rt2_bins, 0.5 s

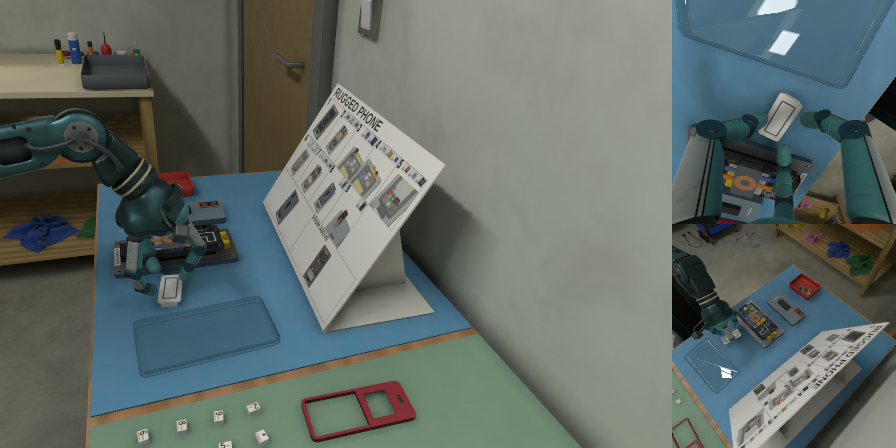R 422 -86 36, 5 -2 -100, -87 49 -5, 45, tips 0 -31 152, 27 15 152, -27 16 153. Base. Camera 192 -693 498, 61 62 -49, 75 -66 9

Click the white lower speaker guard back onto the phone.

0 127 128 117 126 128 128 177 128 128 128 128 128 128 128 128 128 128 128 128
